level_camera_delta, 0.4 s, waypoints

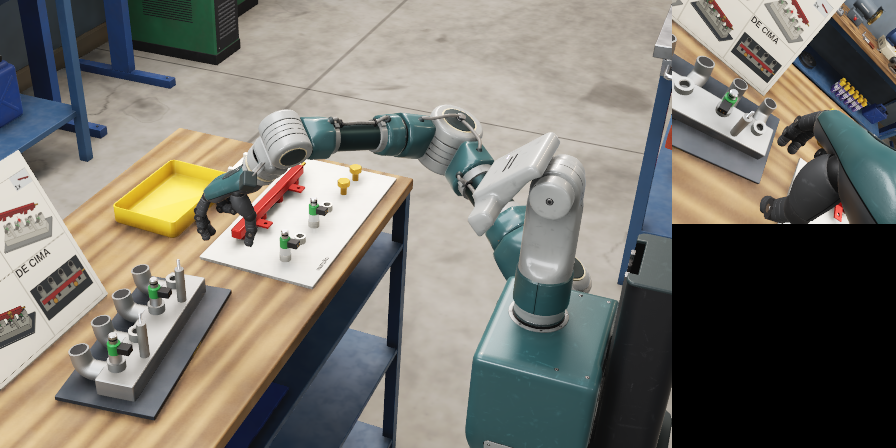R -176 895 1361, 0 100 0, -94 1 35, 59, tips 15 9 124, 24 84 125, 6 83 126, -10 40 66, -21 40 59. Base. Camera 1053, 0 54 84, 100 -1 0

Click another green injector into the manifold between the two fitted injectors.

R587512621500507501501t500500500i500500500m500500500r500500500l500500500 B500500500
